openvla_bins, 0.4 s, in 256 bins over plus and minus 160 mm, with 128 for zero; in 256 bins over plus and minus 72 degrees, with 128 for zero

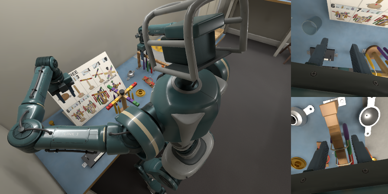R -4 -308 1198, 3 65 76, 62 -61 49, 47. L -390 2 793, 3 64 77, 70 -56 44, 46. Base. Camera 851, -3 -65 -76

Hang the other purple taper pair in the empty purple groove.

128 128 128 128 128 128 100 128 128 128 128 128 128 106 128 128 128
